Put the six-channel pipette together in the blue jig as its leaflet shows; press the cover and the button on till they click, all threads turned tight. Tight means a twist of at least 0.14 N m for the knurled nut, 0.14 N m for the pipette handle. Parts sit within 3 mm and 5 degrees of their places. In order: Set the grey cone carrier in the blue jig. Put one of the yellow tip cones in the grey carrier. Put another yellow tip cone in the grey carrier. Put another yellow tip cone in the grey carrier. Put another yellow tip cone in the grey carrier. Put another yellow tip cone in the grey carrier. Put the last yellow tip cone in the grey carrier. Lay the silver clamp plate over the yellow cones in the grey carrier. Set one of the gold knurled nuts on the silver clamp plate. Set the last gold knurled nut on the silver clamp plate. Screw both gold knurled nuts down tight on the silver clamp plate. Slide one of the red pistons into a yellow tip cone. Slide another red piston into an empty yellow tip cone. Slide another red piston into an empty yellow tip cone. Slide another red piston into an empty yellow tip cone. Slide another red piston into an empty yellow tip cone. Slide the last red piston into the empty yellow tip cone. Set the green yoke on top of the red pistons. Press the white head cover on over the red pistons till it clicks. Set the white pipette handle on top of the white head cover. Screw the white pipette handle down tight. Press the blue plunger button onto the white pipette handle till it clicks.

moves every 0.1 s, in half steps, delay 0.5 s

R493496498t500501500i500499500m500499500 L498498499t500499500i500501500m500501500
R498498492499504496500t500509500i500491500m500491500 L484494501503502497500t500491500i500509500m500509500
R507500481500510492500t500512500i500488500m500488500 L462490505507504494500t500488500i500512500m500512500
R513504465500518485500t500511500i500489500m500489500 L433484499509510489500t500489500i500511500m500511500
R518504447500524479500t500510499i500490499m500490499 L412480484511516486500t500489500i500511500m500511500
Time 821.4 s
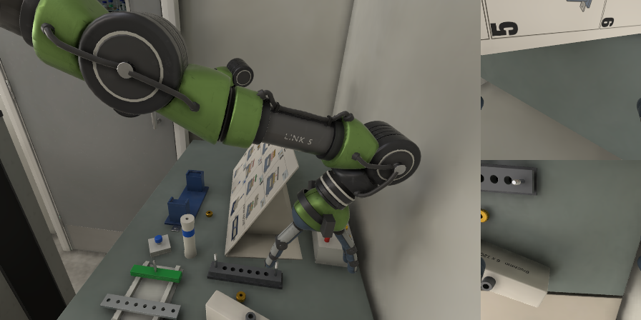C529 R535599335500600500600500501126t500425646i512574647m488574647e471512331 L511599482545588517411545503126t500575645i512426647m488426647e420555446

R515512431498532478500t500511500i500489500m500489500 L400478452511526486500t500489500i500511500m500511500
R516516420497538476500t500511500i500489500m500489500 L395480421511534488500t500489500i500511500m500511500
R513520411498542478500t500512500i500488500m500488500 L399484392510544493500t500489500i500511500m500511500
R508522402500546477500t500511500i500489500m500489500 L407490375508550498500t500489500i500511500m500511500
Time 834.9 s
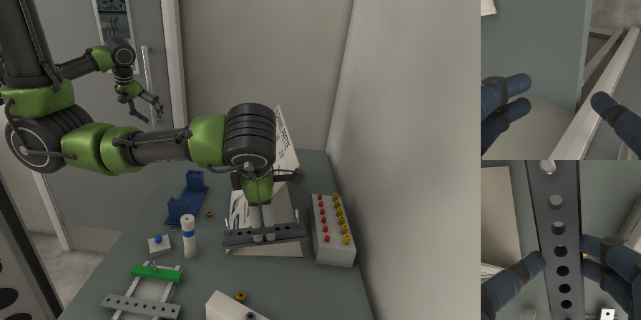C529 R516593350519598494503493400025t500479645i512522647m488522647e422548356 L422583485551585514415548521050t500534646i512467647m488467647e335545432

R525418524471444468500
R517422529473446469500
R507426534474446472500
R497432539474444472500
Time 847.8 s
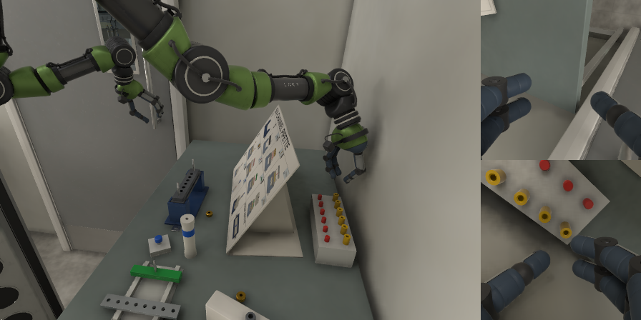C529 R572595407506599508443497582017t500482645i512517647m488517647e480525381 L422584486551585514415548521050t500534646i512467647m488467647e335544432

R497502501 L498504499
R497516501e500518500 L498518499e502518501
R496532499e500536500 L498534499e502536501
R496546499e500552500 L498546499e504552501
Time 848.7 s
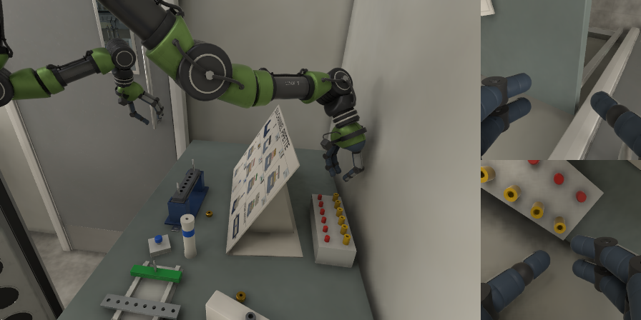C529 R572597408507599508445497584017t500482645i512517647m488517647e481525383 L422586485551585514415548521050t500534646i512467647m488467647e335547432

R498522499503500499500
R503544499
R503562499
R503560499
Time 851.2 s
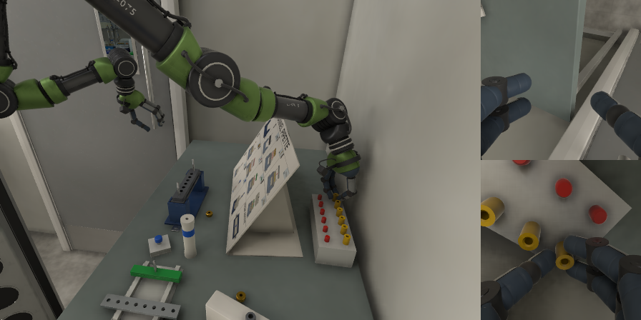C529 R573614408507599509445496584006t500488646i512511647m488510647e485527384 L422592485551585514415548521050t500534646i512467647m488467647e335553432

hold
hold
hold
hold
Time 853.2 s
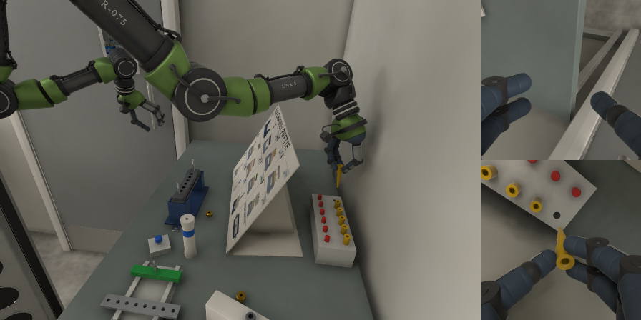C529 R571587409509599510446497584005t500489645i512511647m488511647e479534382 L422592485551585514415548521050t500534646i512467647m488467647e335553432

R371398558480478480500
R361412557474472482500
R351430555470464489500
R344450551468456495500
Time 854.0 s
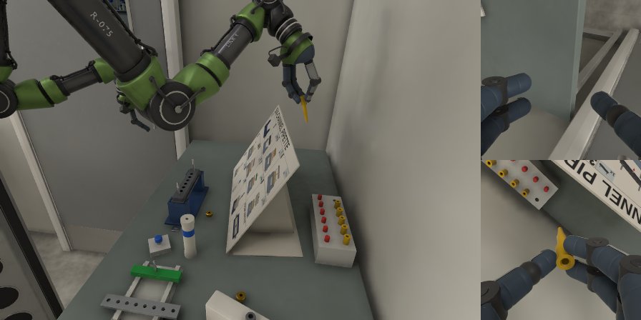C529 R540545424529596499437519575005t500489645i512511647m488511647e461542389 L422592486551585514415548521050t500534646i512467647m488467647e335553432

R356582512487430529500
R366600506495432532500
R377616499501436532500
R388626494506442532500
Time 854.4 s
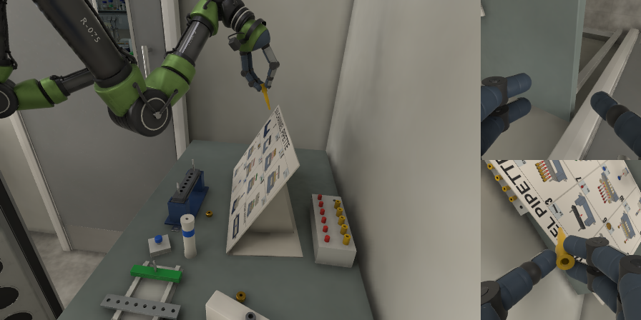C529 R514541431529595491418530549005t500489645i512511647m488511647e448547390 L422592486551585514415548521050t500534646i512467647m488467647e335553432

R397636491511448529500
R407638488513454528500
R421630489515464524500
R436614488514474520500
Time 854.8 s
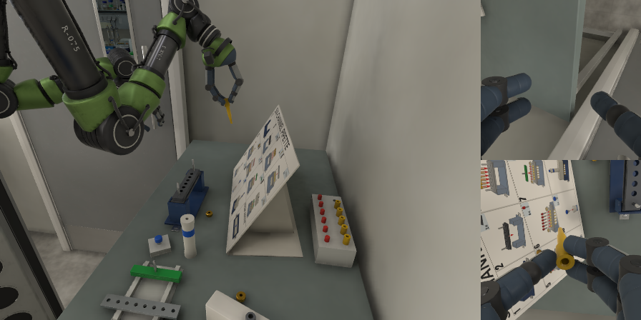C529 R490554434517598493402517511005t500489645i512511647m488511647e435553379 L422592486551585514415548521050t500534646i512467647m488467647e335553432

R455590490511484512500
R471564492507490509500
R484536497
hold
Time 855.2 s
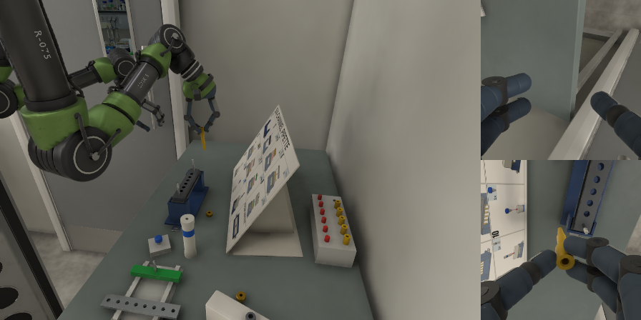C529 R473576433501600501402501482005t500489645i512511647m488511647e425557360 L422592486551585514415548521050t500534646i512467647m488467647e335553432

R498504499
hold
hold
hold
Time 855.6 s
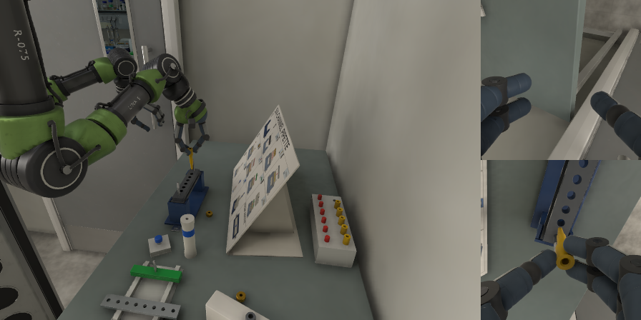C529 R466591431493600506404495472005t500489645i512511647m488511647e420556347 L422592485551585514415548521050t500534646i512467647m488467647e335553432

hold
hold
R501500498i500495498
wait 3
R500504500498500499500
R500508500496500499500
R500512500
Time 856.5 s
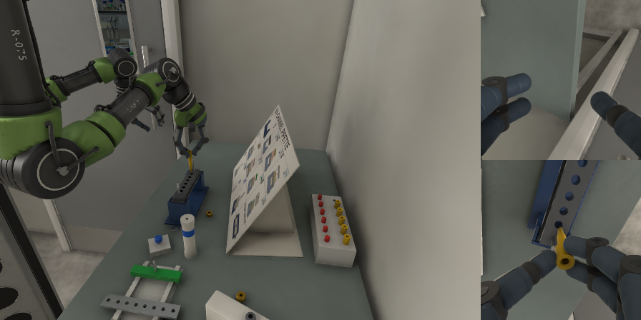C529 R466592431492600507404495472005t500489645i512511647m488511647e419556346 L422592486551585514415548521050t500534646i512467647m488467647e335553432

R500514500496500499500
R498518499
R498524499
R499530497
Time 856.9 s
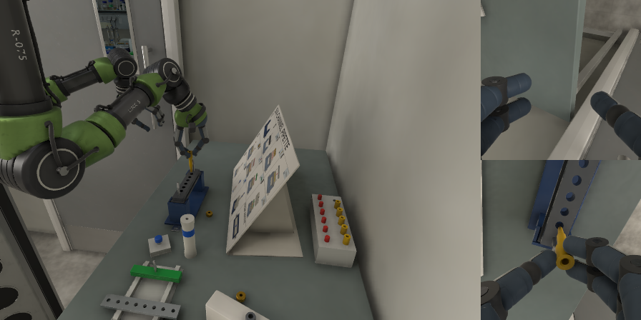C529 R466592431493600506404495472005t500489645i512511647m488511647e419556346 L422592486551585514415548521050t500534646i512467647m488467647e335553432

R499536497
R499538497
R498540499
R498538499
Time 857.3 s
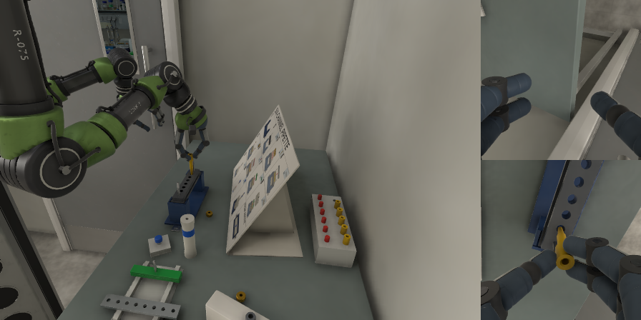C529 R466595432493600504404495472005t500489645i512511647m488511647e419556347 L422592486551585514415548521050t500534646i512467647m488467647e335553432

R498534499
R499524497
hold
hold
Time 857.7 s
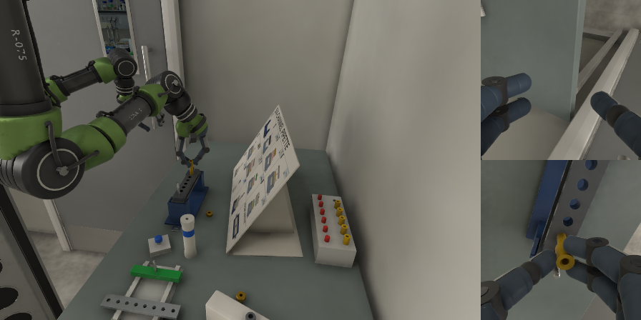C529 R466601431493600504404495472005t500489645i512511647m488511647e419556346 L422592486551585514415548521050t500534646i512467647m488467647e335553432

hold
Rt500503500i500496499m500498500
R498502499t500501500i500499500m500499500
R498500499t500499500i500501500m500501500
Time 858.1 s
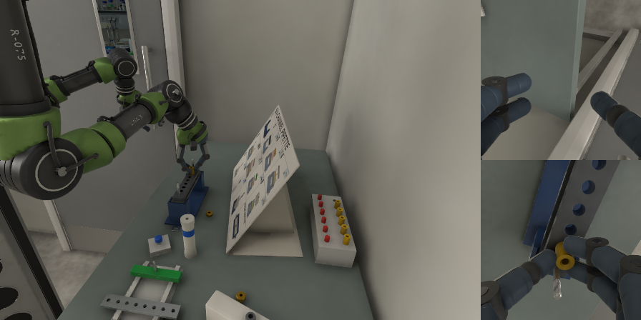C529 R466606432493600504404495472005t500489645i512511647m488511647e419556345 L422592486551585514415548521050t500534646i512467647m488467647e335553432

R498498499t500498500i500502500m500502500
R500494500t500497500i500504500m500504500
R500486500t500496500i500505500m500505500
R500470500t500495500i500505500m500505500
R501454498
R512438496500502500500
R531424492499506502500
R562408488499514502500
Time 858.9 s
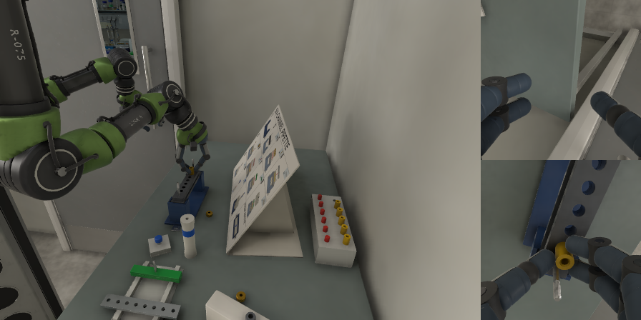C529 R466606432493600504404495472010t500486646i512513647m488513647e419556345 L422592486551585514415548521050t500534646i512467647m488467647e335553432

R588396485501522503500
R612390478499532504500
R626390475499538504500
R636396470499542504500
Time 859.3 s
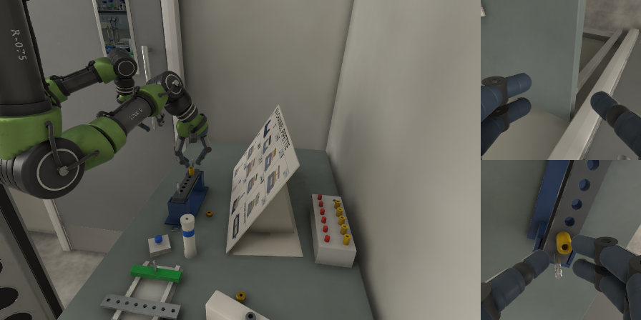C529 R467599431493600504404495472018t500482646i512517647m488517647e419556346 L422592486551585514415548521050t500534646i512467647m488467647e335553432

R641404467499546504500
R647412463496550505500
R649420462496554505500
R654432459495558502500
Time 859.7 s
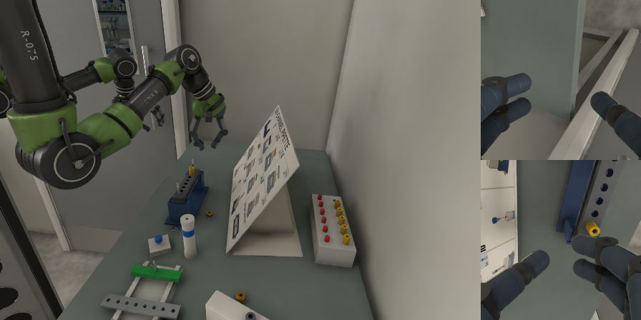C529 R481582429492600505401493485018t500482646i512517647m488517647e423557355 L422592486551585514415548521050t500534646i512467647m488467647e335553432

R658446456495562502500
R660466455494566500500
R659484452494568498500
R649512451495568496500
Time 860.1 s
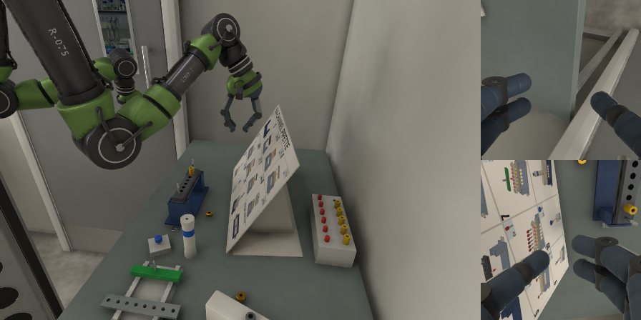C529 R505566424490599507401489512019t500482646i512517647m488517647e437555369 L422592486551585514415548521050t500534646i512467647m488467647e335553432

R638538453494566494500
R620572455494562492500
R605598456495558490500
R585626458495548490500
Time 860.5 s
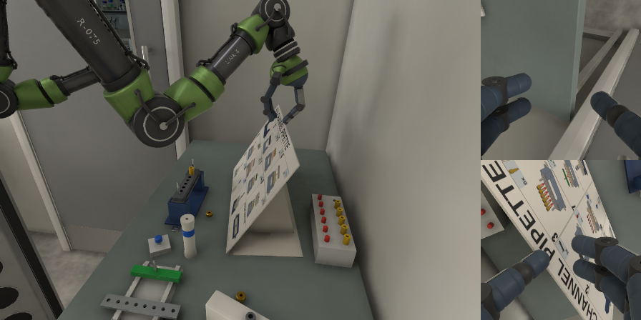C529 R531558417491599508412488546019t500482646i512517647m488517647e457547379 L422592486551585514415548521050t500534646i512467647m488467647e335553432

R569644461497540490500
R554650466497526490500
R542644470499516491500
R532618475500508494500
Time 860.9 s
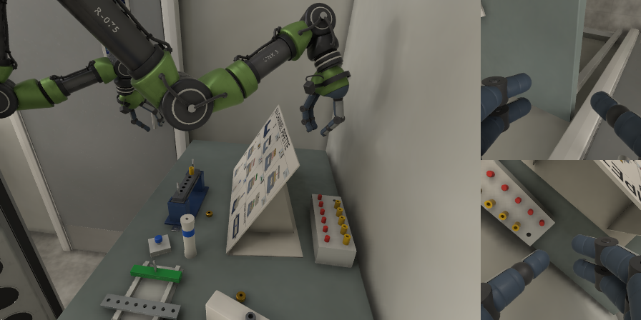C529 R555565409496600507435492575019t500482646i512517647m488517647e472539382 L422592485551585514415548521050t500534646i512467647m488467647e335553432

R521590482
R512552489
R502526494
hold
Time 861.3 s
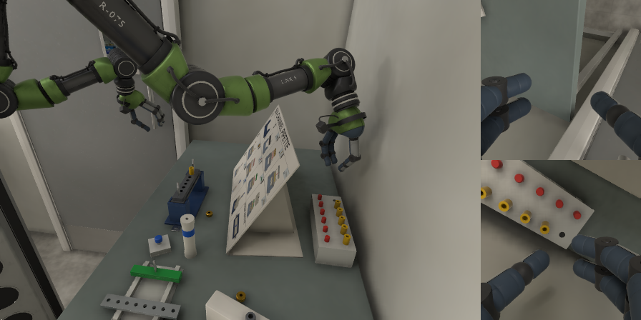C529 R567588403501600505452496588019t500482646i512517647m488517647e478535380 L422592485551585514415548521050t500534646i512467647m488467647e335553432

hold
hold
hold
hold
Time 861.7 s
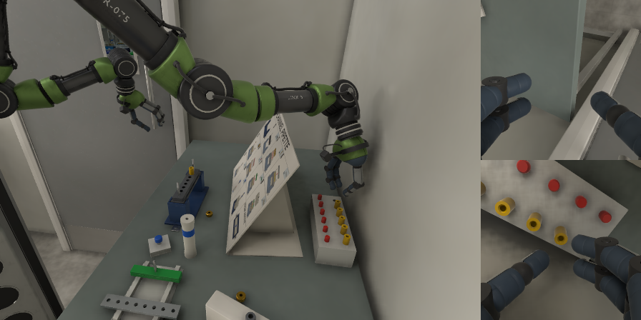C529 R571602400503600505455497589019t500482646i512517647m488517647e482532380 L423592485551585514415548521050t500534646i512467647m488467647e335553432

hold
R497498501
hold
hold
hold
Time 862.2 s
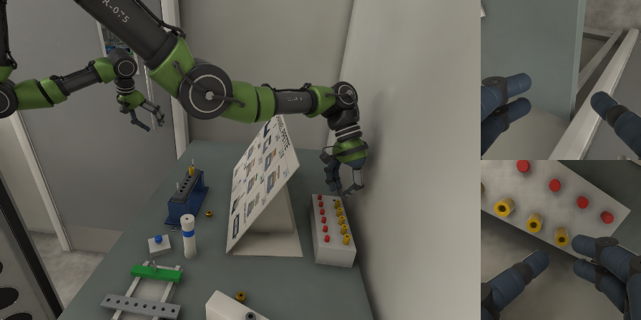C529 R571602400503600505454497589019t500482646i512517647m488517647e482532380 L422592485551585514415548521050t500534646i512467647m488467647e335553432

R498520499
R500544500
R501560498
R501560498
R499542497
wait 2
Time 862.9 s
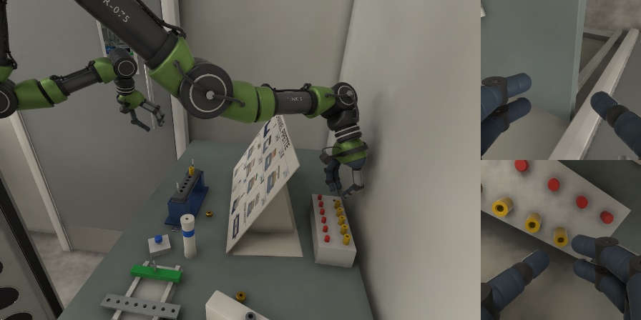C529 R571604400503600505454497589019t500482646i512517647m488517647e482532380 L422592485551585514415548521050t500534646i512467647m488467647e335553432

hold
hold
hold
R496498501t500505500i500495500m500495500
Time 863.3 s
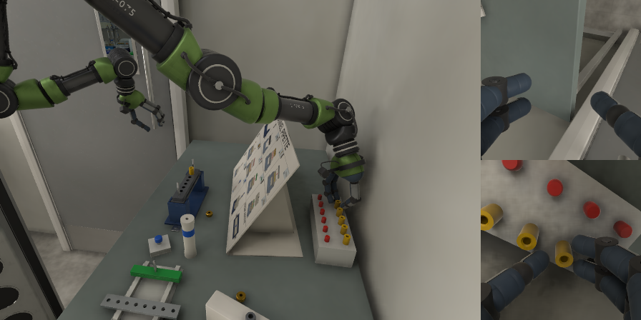C529 R572613400503600505454497589019t500482646i512517647m488517647e486528381 L423592485551585514415548521050t500534646i512467647m488467647e335553432

R496496501t500506500i500494500m500494500
Rt500506500i500494500
Rt500506500i500494500m500494500
Rt500506500i500494500m500494500
Rt500501499i500494499m500499499
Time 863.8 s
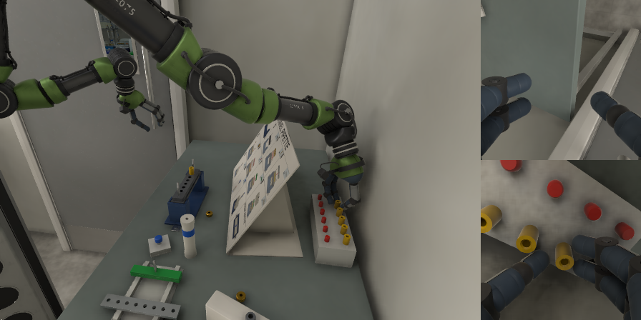C529 R572614400503600505454497589019t500482646i512517647m488517647e486527382 L422592485551585514415548521050t500534646i512467647m488467647e335553432

Rt500504498i500497498m500497498
Rt500505497m500496498
Ri500499499
hold
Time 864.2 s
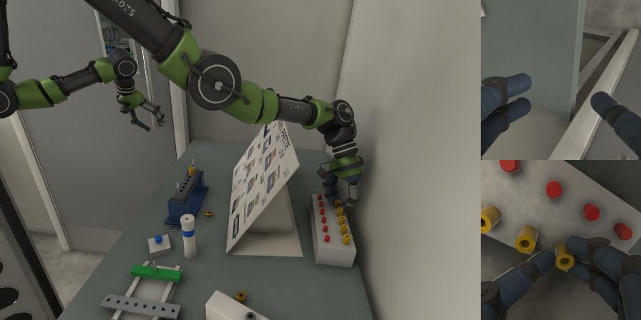C529 R571614400503600505454497589007t500488646i512512647m488512647e486528381 L422592485551585514415548521050t500534646i512467647m488467647e335553432

R498486499
R498464499
R496432499
R494400500
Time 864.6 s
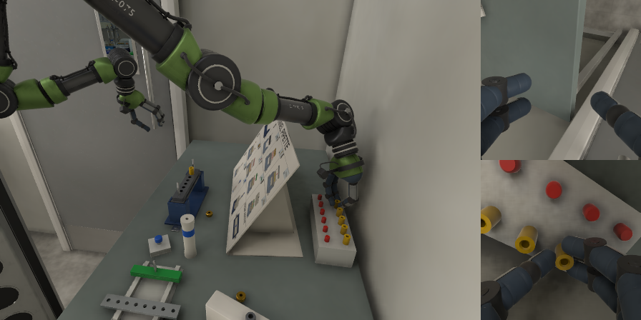C529 R571614400503600505454497589005t500488646i512509647m488511647e486528381 L422592485551585514415548521050t500534646i512467647m488467647e335553432

R488372504500498500500
R474354514501496498500
R457342525501492496500
R441340534500486494500
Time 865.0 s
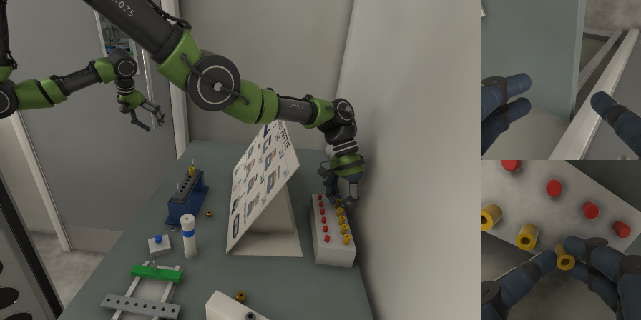C529 R572612400503600505454497589005t500489645i512510647m488511647e485529381 L422592485551585514415548521050t500534646i512467647m488467647e335553432

R428342542499478491500
R417346549495472490500
R407354554493464489500
R396364559489456488500
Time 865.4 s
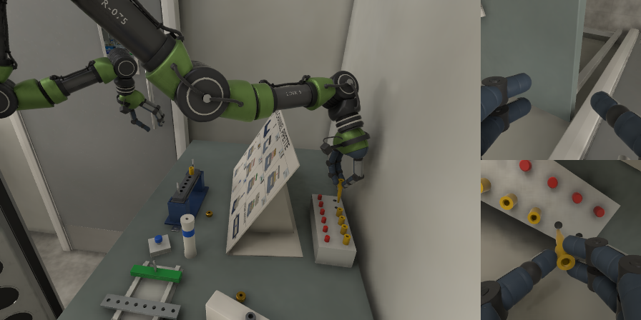C529 R570593400504600506454497589005t500489645i512510647m488511647e480534380 L422592485551585514415548521050t500534646i512467647m488467647e335553432

R386384559484446490500
R377408558481440493500
R371440554478434496500
R366474548478430503500
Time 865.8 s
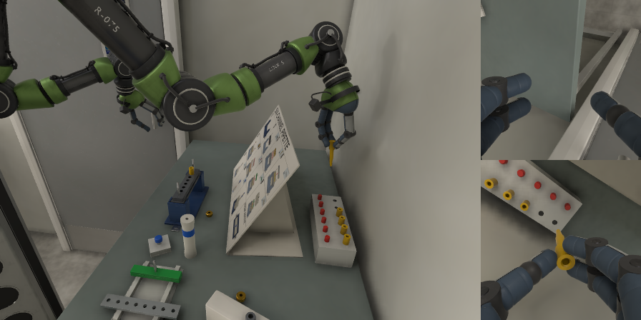C529 R560567407509599506445500583005t500489645i512510647m488511647e472539381 L422592485551585514415548521050t500534646i512467647m488467647e335553432

R359510539478426509500
R351540530480424514500
R348566521485426518500
R349582514493432521500
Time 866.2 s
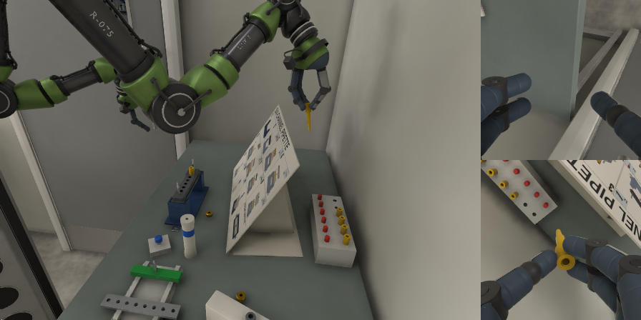C529 R543547416514599502424509565005t500489645i512510647m488511647e464542385 L422592485551585514415548521050t500534646i512467647m488467647e335553432

R351592509499438521500i500497499m500495498
R352598505503446520500
R355604502506452519500
R358606500509458516500
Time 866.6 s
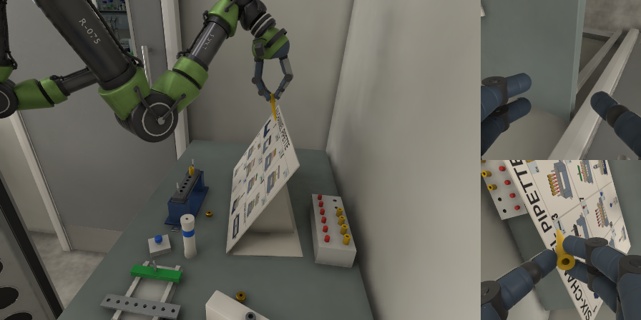C529 R520546424512599495405513527005t500489645i512510647m488511647e450548384 L422592486551585514415548521050t500534646i512467647m488467647e335553432

R367610499512466515500
R379612500513474511500
R407606499510482508500
R439592499507490505500
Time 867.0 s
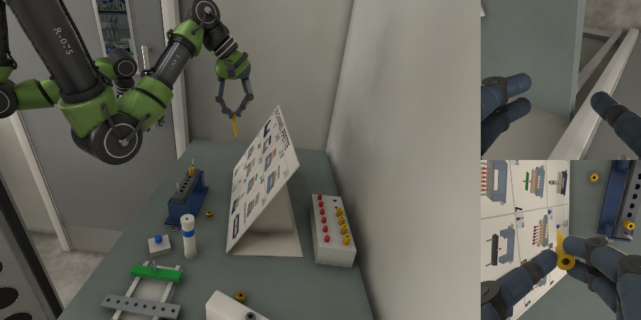C529 R495561426503600494401503490004t500489645i512510647m488511647e434555371 L422592486551585514415548521050t500534646i512467647m488467647e335553432

R468566499505496504500
R487538500
hold
hold
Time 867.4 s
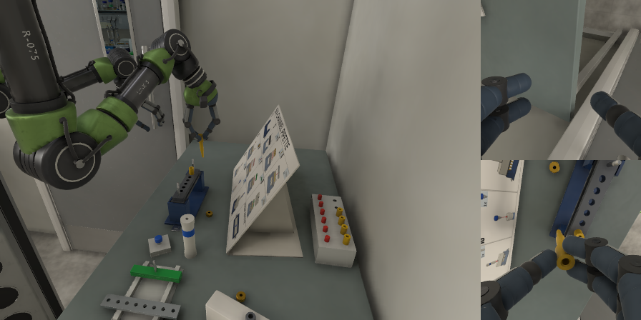C529 R473578427496600499405496469004t500489645i512510647m488511647e421557352 L422592486551585514415548521050t500534646i512467647m488467647e335553432

hold
hold
hold
hold
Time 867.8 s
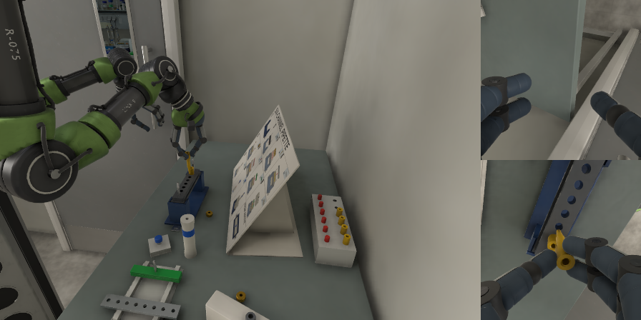C529 R465591427494600502407495465004t500489645i512510647m488511647e418556343 L422592485551585514415548521050t500534646i512467647m488467647e335553432

hold
R499500497
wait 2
R503502499495500502500
R504506499492500506500
R504510501492500506500
R500516500
R498520499
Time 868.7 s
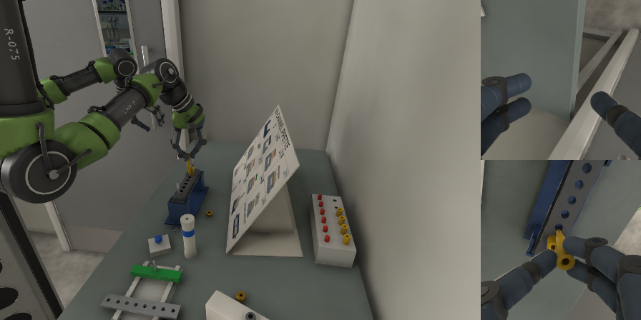C529 R465592427493600502407495465004t500489645i512510647m488511647e417556343 L422592486551585514415548521050t500534646i512467647m488467647e335553432

R499526497
R499530497
R499536497
R498538499
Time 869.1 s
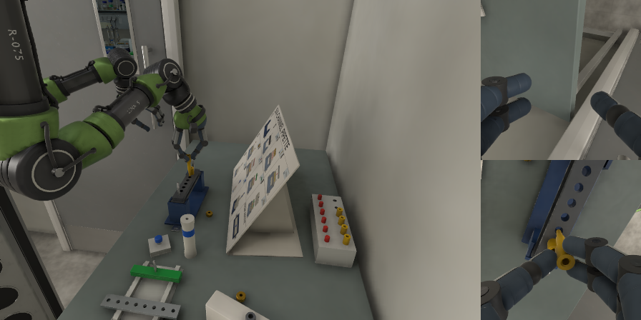C529 R465593427491600498407491465004t500489645i512510647m488511647e418556345 L422592485551585514415548521050t500534646i512467647m488467647e335553432

R498540499
R498536499
R498534499
R498524499
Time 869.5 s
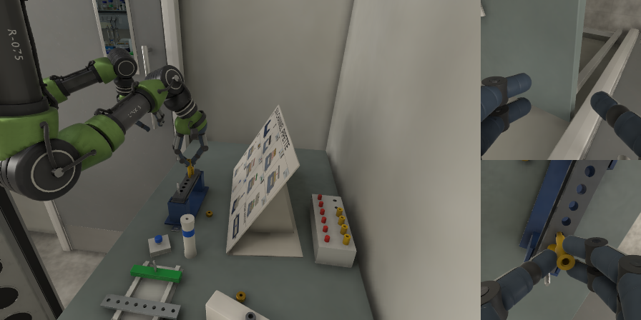C529 R465597427491600498407491465004t500489645i512510647m488511647e418556345 L422592485551585514415548521050t500534646i512467647m488467647e335553432

hold
hold
hold
hold
